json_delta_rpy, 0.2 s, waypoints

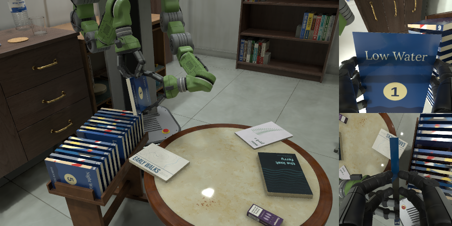R 470 -82 757, 33 8 -94, -42 -88 -22, 7, tips 18 -12 145, 18 12 145, -18 12 146, -18 -11 145. L 445 -46 673, -43 -88 -20, 33 5 -94, 126, tips 19 77 144, 18 -75 145, -18 -75 145, -18 77 145. Base. Camera 1478 -254 1150, -83 26 -49, 31 95 -4

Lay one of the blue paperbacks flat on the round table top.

{"right": {"position": {"x": -0.3, "y": -0.1, "z": 0.6}, "rotation": {"roll": 0.0, "pitch": -0.1, "yaw": 0.1}, "grip": 0.00, "thumb": {"thumb_x": 0.0, "thumb_y": 11.0, "thumb_z": -5.0}, "index": {"index_x": 0.0, "index_y": -17.0, "index_z": -8.0}, "middle": {"middle_x": 0.0, "middle_y": -16.9, "middle_z": -8.0}, "ring": {"ring_x": 0.0, "ring_y": 16.5, "ring_z": -8.0}}, "left": {"position": {"x": 0.0, "y": 0.3, "z": 0.2}, "grip": 0.93, "thumb": {"thumb_x": 0.0, "thumb_y": -26.7, "thumb_z": 6.3}, "index": {"index_x": 0.0, "index_y": 43.7, "index_z": 6.6}, "middle": {"middle_x": 0.0, "middle_y": 42.6, "middle_z": 6.7}, "ring": {"ring_x": 0.0, "ring_y": -43.2, "ring_z": 7.2}}, "base": {"forward": 0.1, "left": -0.1, "turn_left": 0.0}}
